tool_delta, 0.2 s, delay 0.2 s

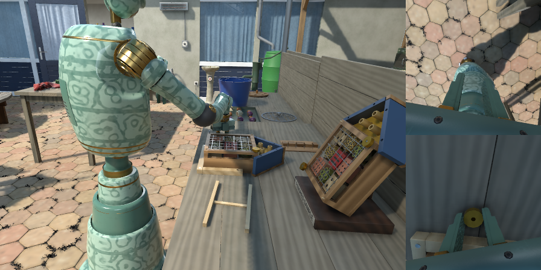R 101 498 1263, 0 100 -1, 96 0 26, 29. L -235 352 1537, 0 100 -1, 88 -1 -47, 29. Base. Camera 514, 0 34 94, 100 -1 0

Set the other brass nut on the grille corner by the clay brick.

R500501456500500500490 L500500500 B500500500
